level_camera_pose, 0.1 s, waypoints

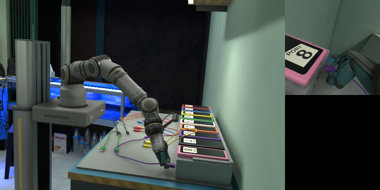R 110 369 803, 47 88 -10, -26 3 -96, 5, tips 12 27 90, 15 51 92, 5 38 53. Base. Camera 1250, 1 17 99, 100 -6 0
R527592451547588490474503404005t500500500i500500500m500500500 B500500500

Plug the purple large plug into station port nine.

R528592451547588491474503403000t501502499i501497498
